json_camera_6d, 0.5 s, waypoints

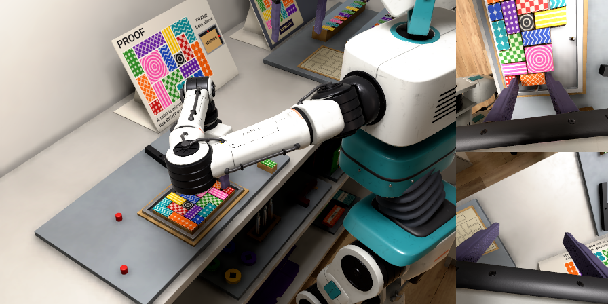R 199 -345 1569, -1 77 64, -92 24 -30, 128. L -33 71 1391, 13 82 55, -80 -24 54, 54. Base. Camera 992, 0 -77 -63
{"right": {"position": [0.199, -0.345, 1.569], "rotation": [0.381, 0.594, -0.709, -0.924, 0.238, -0.298], "gripper": 0.128}, "left": {"position": [-0.033, 0.071, 1.391], "rotation": [-0.582, 0.515, -0.629, -0.803, -0.243, 0.544], "gripper": 0.054}, "base": [0.000, 0.000, 0.000]}

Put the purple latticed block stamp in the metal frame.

{"right": {"position": [0.199, -0.345, 1.569], "rotation": [0.381, 0.594, -0.709, -0.924, 0.237, -0.298], "gripper": 0.128}, "left": {"position": [-0.028, 0.074, 1.387], "rotation": [-0.582, 0.515, -0.629, -0.803, -0.243, 0.544], "gripper": 0.054}, "base": [0.000, 0.000, 0.000]}
